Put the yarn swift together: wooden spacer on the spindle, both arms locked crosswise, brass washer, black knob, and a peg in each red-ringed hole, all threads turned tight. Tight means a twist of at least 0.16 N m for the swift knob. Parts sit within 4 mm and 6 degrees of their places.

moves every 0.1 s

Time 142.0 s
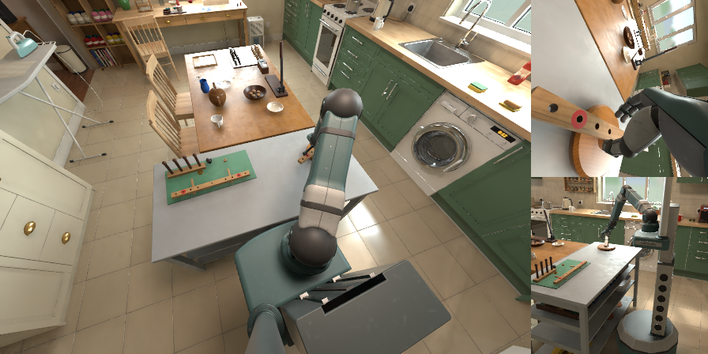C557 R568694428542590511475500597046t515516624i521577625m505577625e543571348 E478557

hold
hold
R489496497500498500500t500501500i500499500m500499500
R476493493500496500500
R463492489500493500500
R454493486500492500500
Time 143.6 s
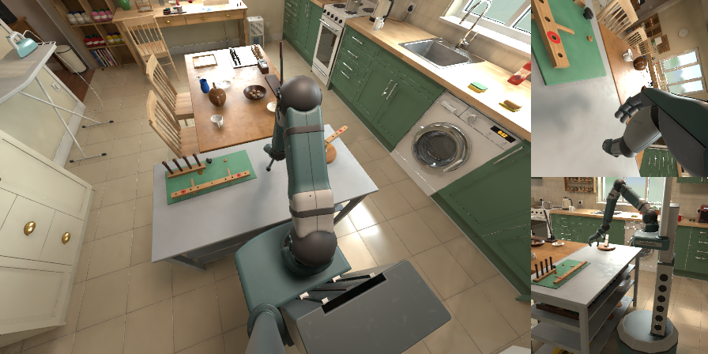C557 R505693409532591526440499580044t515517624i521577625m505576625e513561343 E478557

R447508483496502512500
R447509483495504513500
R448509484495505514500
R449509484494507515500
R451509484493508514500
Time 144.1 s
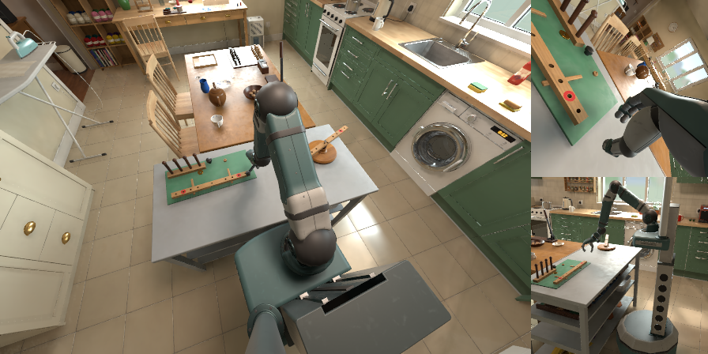C557 R478698400511598516447492585044t515517624i521577625m505576625e500564342 E478557

R452510485492507514500
R455510486493507513500
R457510486493507512500
R460509487493506510500
R463509488494505509500
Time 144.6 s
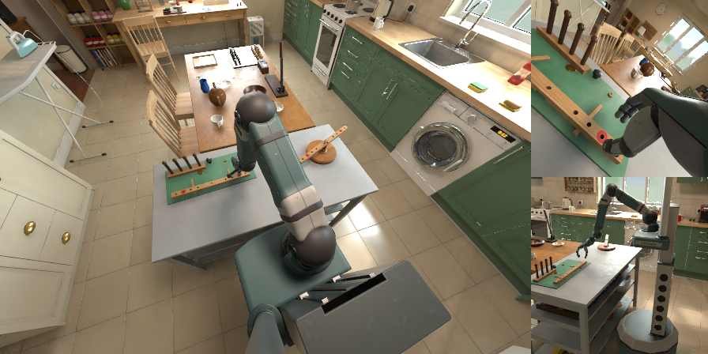C557 R454703393491600503460494592044t515517624i521577625m505576625e488569341 E478557

R466509489495504508500
R468509490495504507500
R471508490495503506500
R474507491496502505500
R477506492497501504500
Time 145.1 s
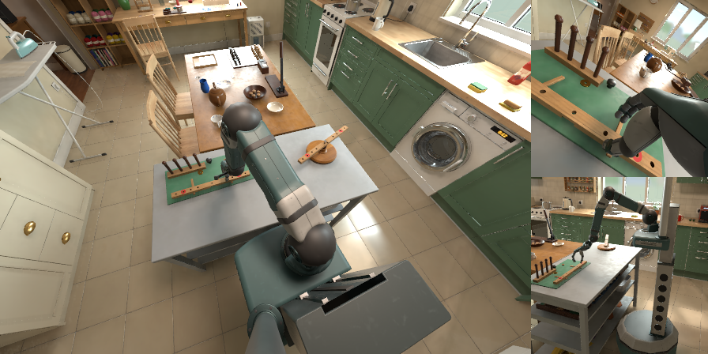C557 R438707388479598495467498594044t515517624i521577625m505576625e480575339 E478557

R479506494498500503500
R482506494498500502500
R484505495498500502500
R487504496
R489503497500499501500
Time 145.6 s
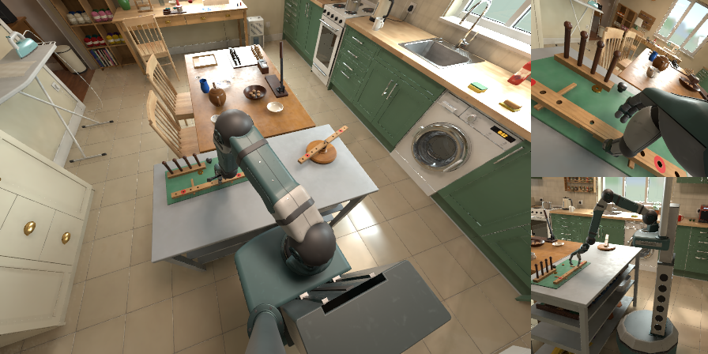C557 R429710385475597491467500594044t515517624i521577625m505576625e475579338 E478557

R492502498
R495502498500499500500
hold
hold
hold
R500505500
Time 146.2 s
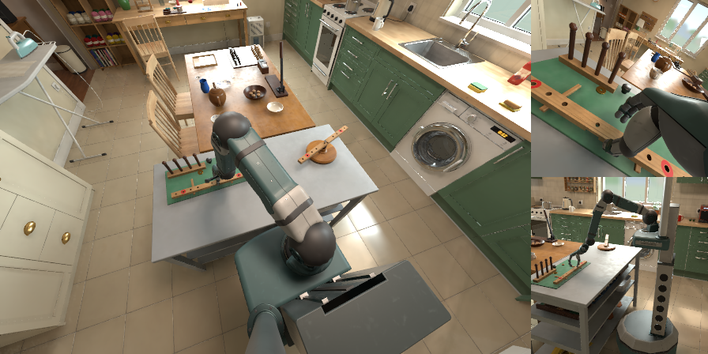C557 R426711384475596491466500594044t515517624i521577625m505576625e474580337 E478557

R500511500
R500514500
R500513500
R500511500
R500509501t500506500i500494500m500495500
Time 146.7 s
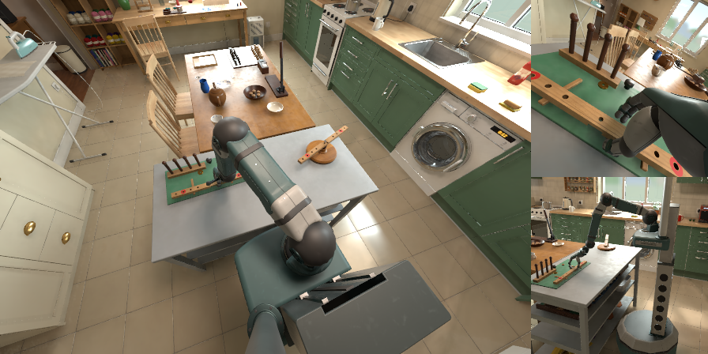C557 R426717384475596491466500594044t515517624i521577625m505576625e473585339 E478557

R500506500t500512500i500488500m500489500
R500504500i500488500m500489500
Rt500511500i500490500m500489500
Rt501504499i500498499m500501500
Rt502516495i500492497m500499498
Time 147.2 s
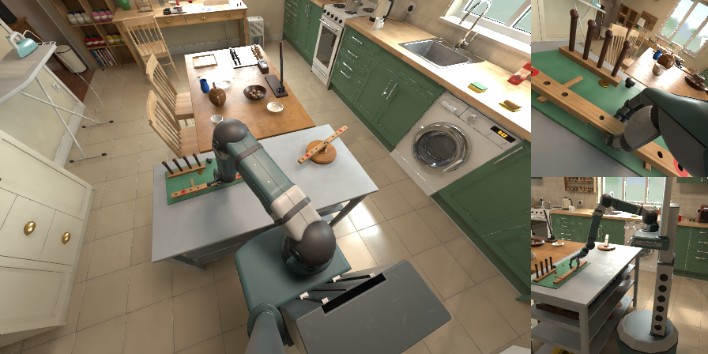C557 R426719384475596491466500594026t515525625i521566626m505566626e472587339 E478557

Rt503526490i499486494m500496496
Rt502525491i499484495m500493497
Rt502526491i499480494m500489497
hold
Rm500490497
hold
R500499500
R500497500
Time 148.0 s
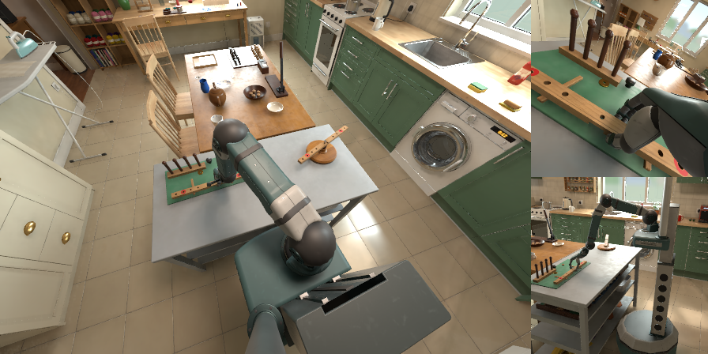C557 R426719384475596491466500594024t515528624i521566625m504567625e472587339 E478557

R500494500
R500489500
R500486500
R500488500
R500491500
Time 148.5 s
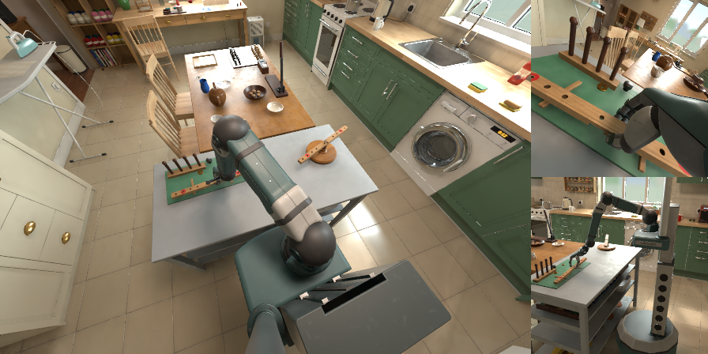C557 R426714384475596491466500594024t515527624i521566626m504567625e473582338 E478557

hold
R500498500
hold
hold
R511496503500502500500
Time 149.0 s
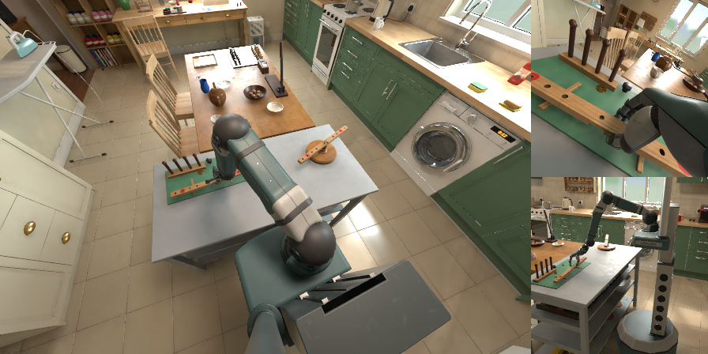C557 R426713384475596491466500594024t515527624i521566626m504567625e474581338 E478557

R524493508500504500500
R536490513500507500500
R544488516500509500500
R548487518500511501500
R551487518500512501500
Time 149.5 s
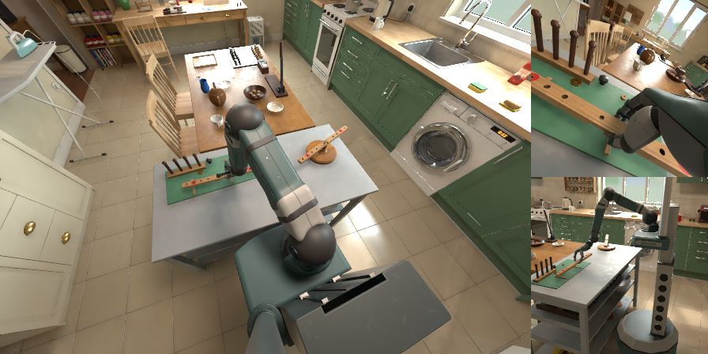C557 R445708391474596495479500598024t515527624i521566626m504567625e484575342 E478557

R552487518500512501500
R553487519499512500500
R553487518499513501500
R554487518500513501500
R554488518500513501500
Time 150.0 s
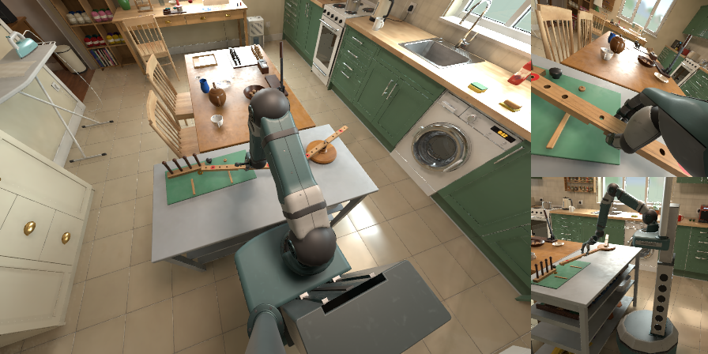C557 R472701400472596501502500600024t515527624i521566626m504567625e499568345 E478557

R553488517500513501500
R553488517500513501500
R554488517501513501500
R554489517501513501500
R554489517501513501500
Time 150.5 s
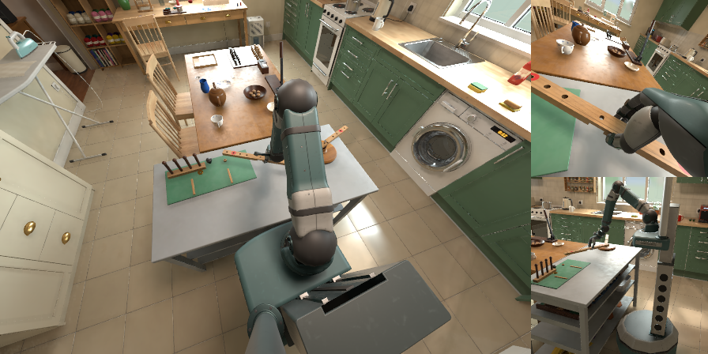C557 R499695409471595508525500597024t515527624i521566626m504567625e515564345 E478557

R554490517500513501500
R554490516500512501500
R554490516501512501500
R554490516501512501500
R554491516501511501500
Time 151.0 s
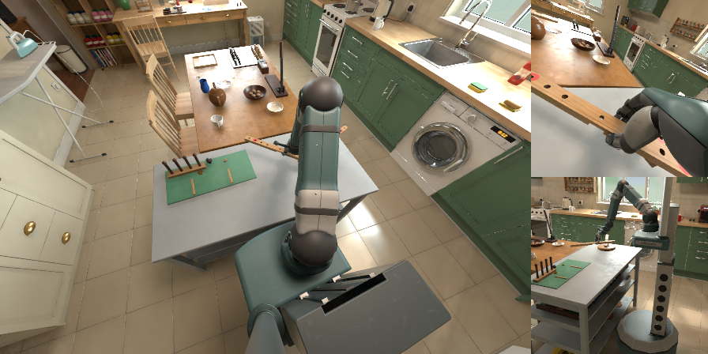C557 R527690418471595515546500589024t515527624i521566626m504567625e529562345 E478557

R555492516501511500500
R555492515500511500500
R555492515500510501500
R554494515501510500500
R553496515501509500500
